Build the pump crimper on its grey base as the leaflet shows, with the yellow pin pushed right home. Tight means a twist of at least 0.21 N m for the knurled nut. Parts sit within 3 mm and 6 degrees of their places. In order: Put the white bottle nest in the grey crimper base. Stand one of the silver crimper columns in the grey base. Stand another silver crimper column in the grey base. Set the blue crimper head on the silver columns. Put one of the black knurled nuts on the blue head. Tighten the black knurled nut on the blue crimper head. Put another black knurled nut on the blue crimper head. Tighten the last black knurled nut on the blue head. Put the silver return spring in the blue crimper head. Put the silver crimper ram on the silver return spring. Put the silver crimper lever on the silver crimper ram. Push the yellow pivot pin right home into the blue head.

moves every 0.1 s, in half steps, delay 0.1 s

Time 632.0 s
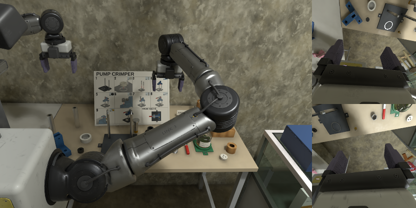C532 R518606449500600500600500506094e548581376 L413592451500600500600500507094e342561414

hold
B502500496
B506500485
B513500470
B519500455
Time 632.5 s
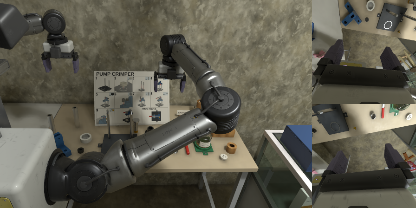C532 R522606447500600500600500502094e550581373 L418592452500600500600500503094e345561419

B525501443
B528502434
B531504427
B531505424
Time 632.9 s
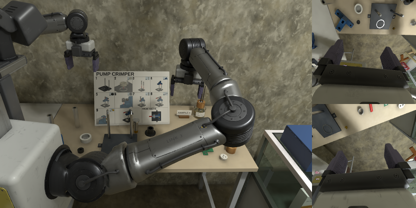C532 R541606435500600500599500484094e554581358 L439592460500600500599500484094e361561440

B530506424
B527508428
B524509435
B520508445
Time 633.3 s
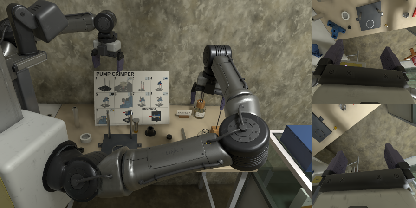C532 R556606418500600500593500464094e553581339 L462592463500600500593500464094e381561460

B515506457
B509504472
B504502487
hold
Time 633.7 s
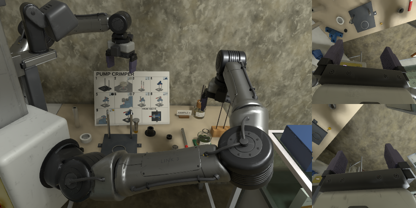C532 R561606409500600500590500456094e550581331 L471592463500600500590500456094e391561467

hold
hold
hold
hold
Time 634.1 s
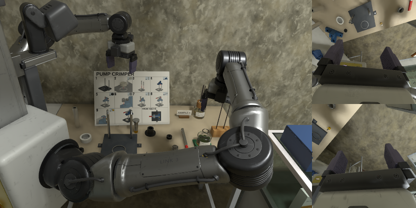C532 R561606409500600500590500456094e551581331 L471592462500600500590500456094e391561467

L487516500500500500486
L472536503502500499500
L453562505504500498500
L439580503505500497500
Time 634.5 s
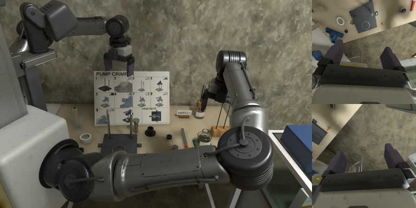C532 R561606409500600500590500456094e551581331 L466599463501600501590500456091e385563471

L428594504505500497500e426528539
L422602505505500497500e424530535
L420604506505500497500e425534533
L422606505504500498500e428540531
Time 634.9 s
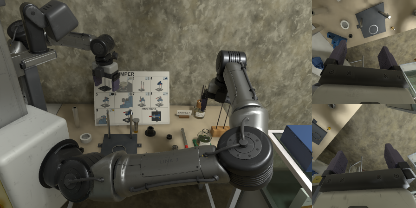C532 R561606409500600500590500456094e551581331 L450620464503600506590500456080e369570478

L422604505504500498500
L422604505505500497500
L422606505505500497500
L427610505505500497500
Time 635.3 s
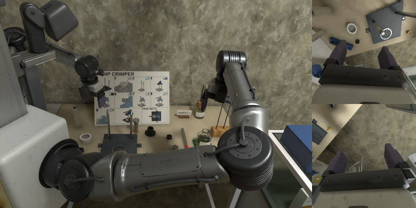C532 R561606409500600500590500456094e551581331 L434642465505599509590500456080e355580483

L439614503506500499500e459554516
L453618503506500499500e474554515
L470614502505500497500
L480602501505500497500
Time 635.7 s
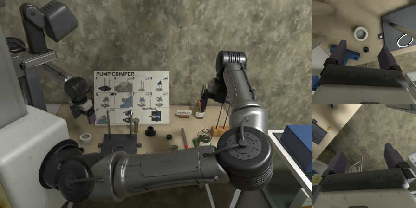C532 R561606409500600500590500456094e551581331 L424666465507599513590500456080e349592487

L491578500
L498552501502500499500
L501526502502500499500
hold
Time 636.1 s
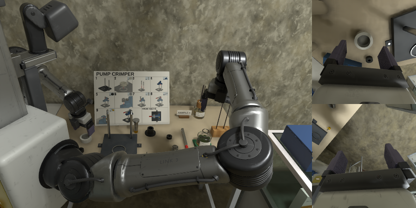C532 R561606409500600500590500456094e551581331 L423678466508599515590500456080e350600488

hold
hold
L501516502
L502532504e506518504
L502544504e509524505
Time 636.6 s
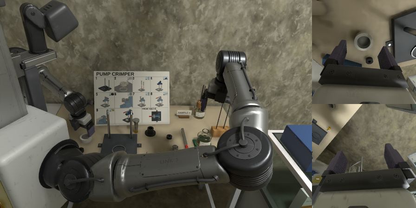C532 R561606409500600500590500456094e551581331 L423680466507599515590500456080e351602489

L501544502e509526505
L500536500e506524504
L500528500e504518503
Le501508502
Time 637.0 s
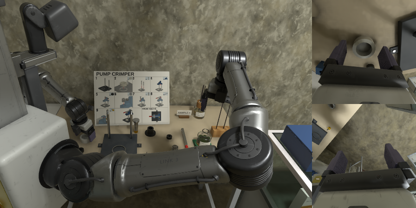C532 R561606409500600500590500456094e551581331 L423688466507599515590500456080e353607489

L500506500
hold
L500500500500500500460
L500498500500500500460
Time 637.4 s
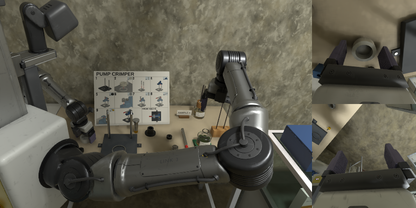C532 R561606409500600500590500456094e551581331 L423690466507599516590500456080e353607489

L500498500500500500460
L500500500
L500500500500500500460
L500500500500500500460
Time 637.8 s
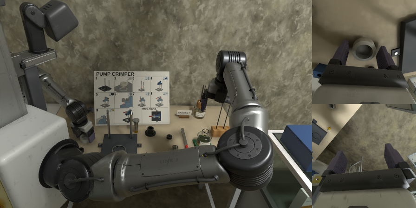C532 R561606409500600500590500456094e551581331 L423689466508598516590500456061e353607489

L500500500500500500460
L500500500500500500490
L500500500500500500490
L500500500500500500490
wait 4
L500478500
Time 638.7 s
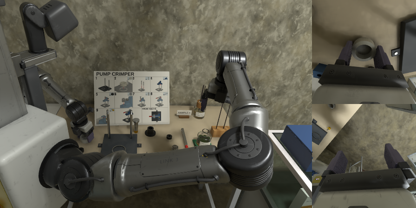C532 R561606409500600500590500456094e551581331 L423689466507598516590500456055e353607489

L502454499
L507420496e496444493
L518398491e502430490
L539386483e522424487
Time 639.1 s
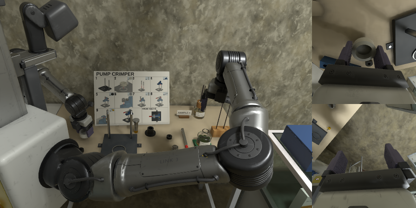C532 R561606409500600500590500456094e551580331 L424675465508598516590500456055e352597488

L556386474e544430485
L571388467e558430482
L576392465e565434479
L578396464e567438473
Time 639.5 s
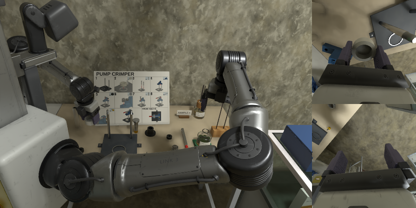C532 R561606409500600500590500456094e551581331 L438652459507598516590500456055e363583484

L580398463e568442471
L583404461e574446465
L589418458e582456462
L591474457e591484468
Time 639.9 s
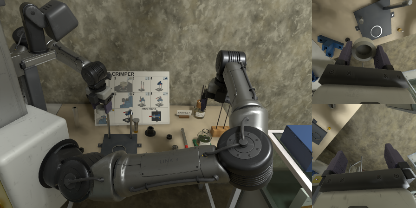C532 R561606409500600500590500456094e551581331 L455632451507599516590500456055e378572477

L583536461e594516478
L556590474e575544494
L528622488e552562506
L508636498e536572514
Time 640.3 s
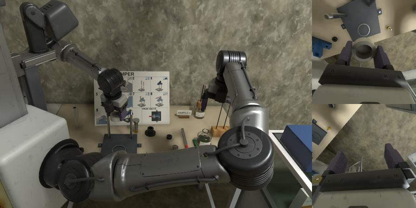C532 R561606409500600500590500456094e551581331 L468646445507599516590500456055e394579475

L500638500e531574514
L500626500e528570511
L500612500e525564505
L498584501
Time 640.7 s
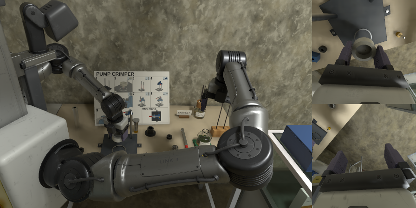C532 R561606409500600500590500456094e551581331 L468672445507599515590500456055e401593477

L497556499
L498526501
hold
hold
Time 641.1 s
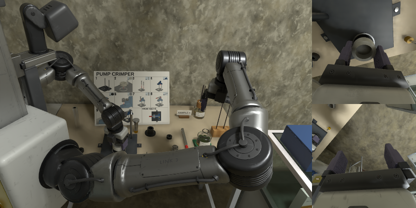C532 R561606409500600500590500456094e550581331 L468680445508598516590500456055e402598478

hold
L500508500
L500516500
L500520500
L500520500
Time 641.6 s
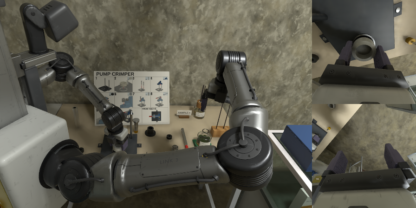C532 R561606409500600500590500456094e551581331 L468682445507599516590500456055e403600478

L500518500
L500516500
hold
hold
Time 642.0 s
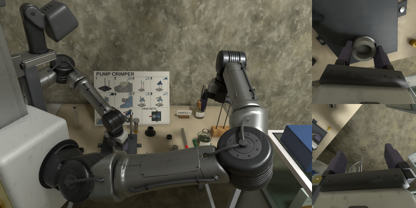C532 R561606409500600500590500456094e551581331 L468685446507598516590500456055e403602478

hold
L500502500500500500514
hold
hold
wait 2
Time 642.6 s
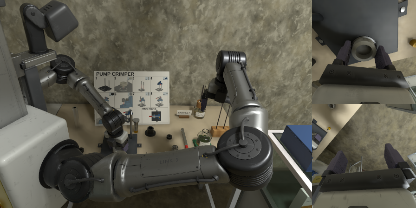C532 R561606409500600500590500456094e551581331 L468686446507598516590500456069e403602478

hold
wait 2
L502480499
L502454499
L501422502e486446498
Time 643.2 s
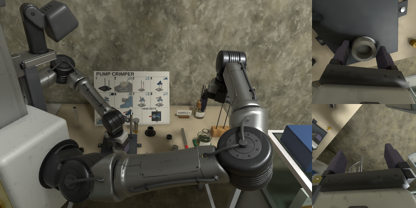C532 R561606409500600500590500456094e550581331 L468683445508598516590500456069e402600478

L499400503e479434497
L499382503e472424494
L495376503500500500480
L480376514
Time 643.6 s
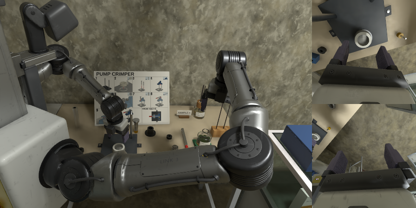C532 R561606409500600500590500456094e551581331 L468662446508598516590500456069e397585477

L461388528
L434418551
L412450566e388474522
L400476577e376490524
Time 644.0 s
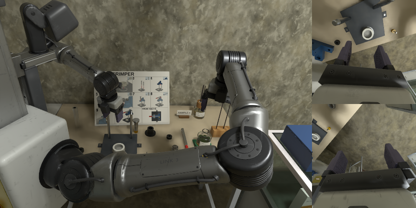C532 R561606409500600500590500456094e551581331 L458641453508598516590500456049e378576480

L398492577e374504520
L396500578e372518516
L396500578e372520508
L394498579e372522499
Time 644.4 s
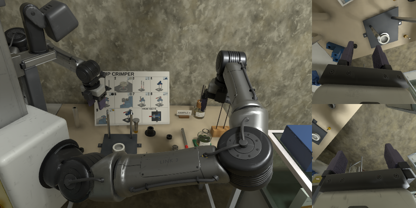C532 R561606409500600500590500456094e551581331 L436639469508598516590500456049e352579483

L394500579e377526490
L396502578e382530483
L400512574e394536479
L420538560e421540485
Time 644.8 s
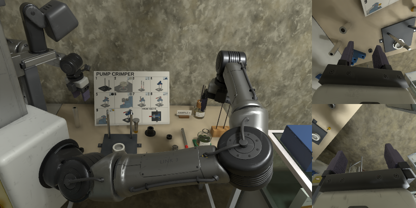C532 R561606409500600500590500456094e551581331 L414639485508598516590500456049e327585479

L445564543
L473564522
L490548507
L498524501
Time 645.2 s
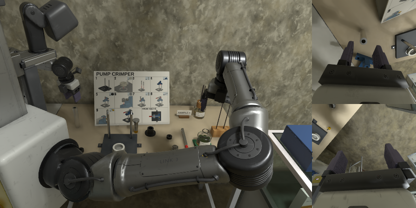C532 R561606409500600500590500456094e551580331 L404650493508598516590500456049e320592479

hold
hold
hold
L503498496
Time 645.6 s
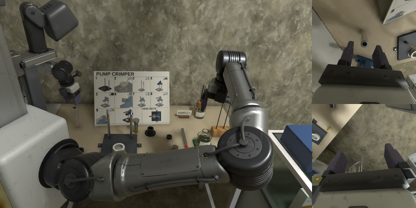C532 R561606409500600500590500456094e551580331 L404652493508598516590500456049e320593479

L504498494
hold
L501500497
hold
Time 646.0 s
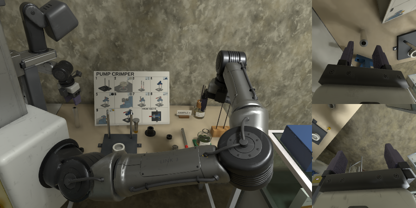C532 R561606409500600500590500456094e551580331 L405652492508598516590500456049e321593479

hold
L500516500
L499534498
L499546498
L499546498
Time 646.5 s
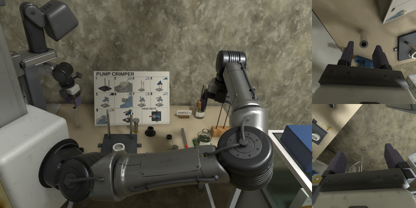C532 R561606409500600500590500456094e551580331 L404657492508598516590500456049e321595480

L500538500e509510505
L500528500
L500514500
L500506500
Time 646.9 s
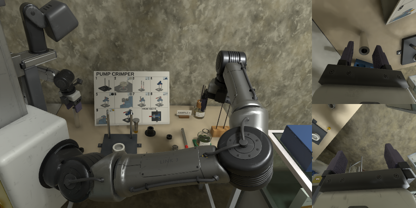C532 R561606409500600500590500456094e551581331 L404664492508598516590500456049e322597481

hold
L500500500500500500460
L500500500500500500460
L500500500500500500460
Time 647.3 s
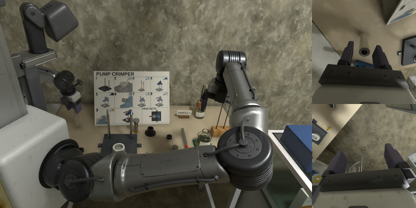C532 R561606409500600500590500456094e551581331 L404664492508598516590500456048e322597481

hold
L500500500500500500461
hold
hold
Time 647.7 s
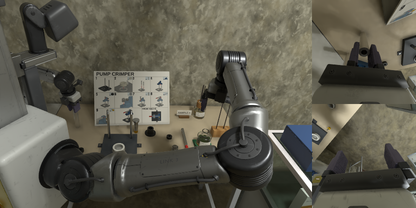C532 R561606409500600500590500456094e551581331 L404664492508598516590500456024e322597481

hold
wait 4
L500480500
L504458498
L518434491
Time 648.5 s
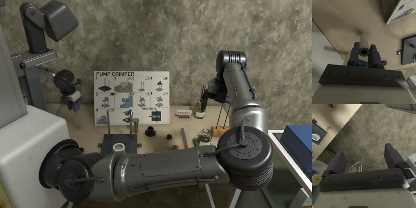C532 R561606409500600500590500456094e551581331 L405660491508598516590500456024e322596480

L536420482
L561412470e552446506
L577414462e571440507
L585418456e583440506
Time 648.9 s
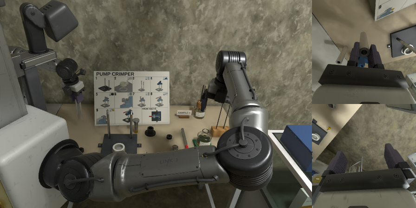C532 R561606409500600500590500456094e551581331 L416643486508598516590500456024e331586481

L585420456e585444500
L585420456e587444495
L585418456e586446489
L585418456e586448484
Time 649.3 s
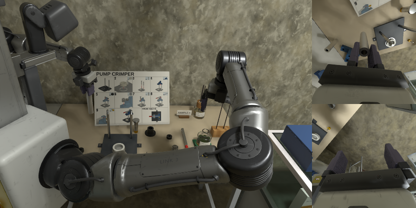C532 R561606409500600500590500456094e551580331 L433627477507598516590500456024e349574481

L585422456e585452478
L578430459e580458476
L569446464e569468477
L545482478e546486489
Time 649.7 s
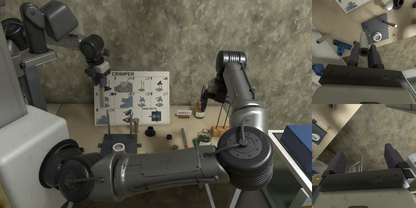C532 R561606409500600500590500456094e551581331 L450612468507598516590500456024e366565476

L522514489
L504520498
hold
L498502501
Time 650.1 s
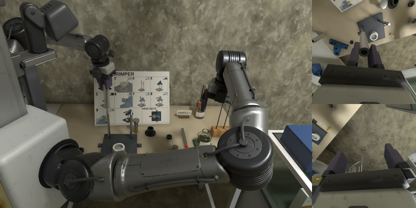C532 R561606409500600500590500456094e551581331 L452614467508598516590500456024e369566476

hold
L500500500
hold
L500504500
L500512500
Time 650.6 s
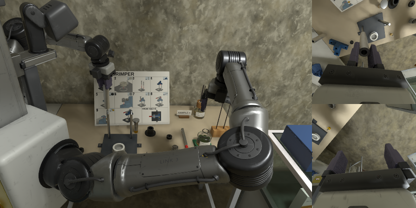C532 R561606409500600500590500456094e551581331 L452615467508598516590500456024e369566476

L499518498
L499518498
L500522500
L501528502
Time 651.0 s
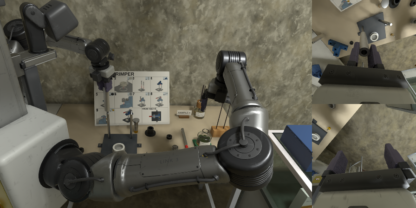C532 R561606409500600500590500456094e551581331 L452619466508598516590500456024e369568477

L500540500
L500558500
L500574500e510526511
L500580500
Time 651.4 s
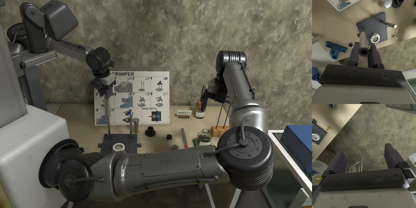C532 R561606409500600500590500456094e551581331 L452631467508598516590500456024e370573479

L500578500
L499578498
L500578500
L500578500
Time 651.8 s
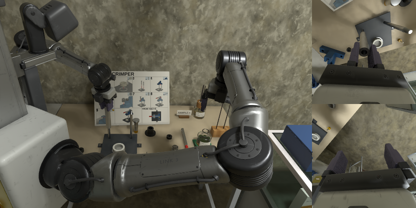C532 R561606409500600500590500456094e551581331 L452647467508598516590500456024e373581482

L500568500e515530508
L500552500
L500534500
L500524500
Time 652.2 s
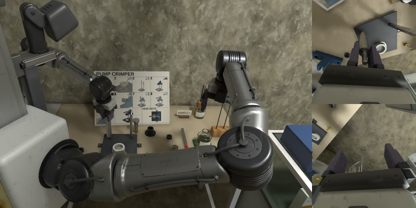C532 R561606409500600500590500456094e551581331 L452659466508598516590500456024e376586484

L500514500
hold
hold
L500502500500500500514
hold
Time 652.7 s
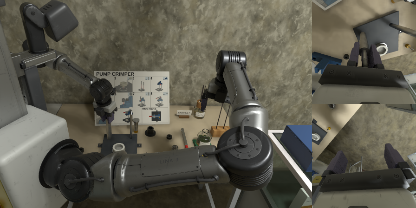C532 R561606409500600500590500456094e551581331 L452660467508598516590500456024e376587484

hold
hold
hold
hold
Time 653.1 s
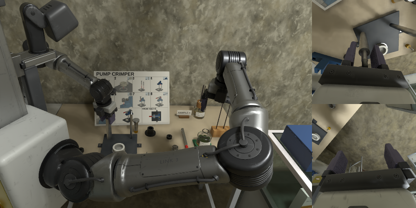C532 R561606409500600500590500456094e551581331 L452661466508598516590500456038e376587484

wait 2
L500480500
L500458500
L498426501
L494410501500500500511
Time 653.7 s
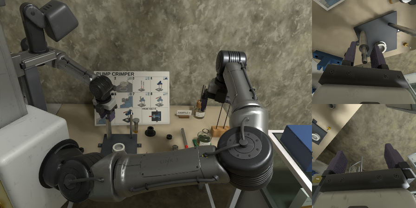C532 R561606409500600500590500456094e551581331 L452653466508598516590500456038e374583483

L460418504498500501500e448454490
L423446507495500503500e416468497
L392478511493500504500e390492503
L378502511491500504500e378512502
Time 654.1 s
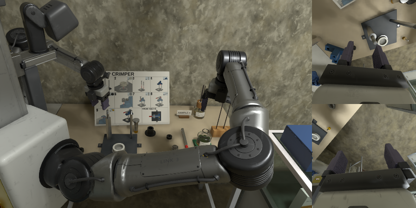C532 R561606409500600500590500456094e551581331 L439640468507599513590500456049e359577482

L372512512491500504500e371522497
L372514512492500506500e369526489
L372516512492500506500e368532481
L371516510491500504500e366538468
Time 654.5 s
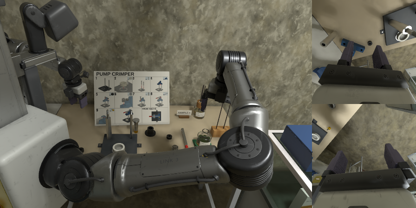C532 R561606409500600500590500456094e551581331 L413643470504600508590500456049e331582480

L371514510491500504500e365542457
L374516511492500506500e372548449
L387522511494500505500e394548448
L409528509493500504500
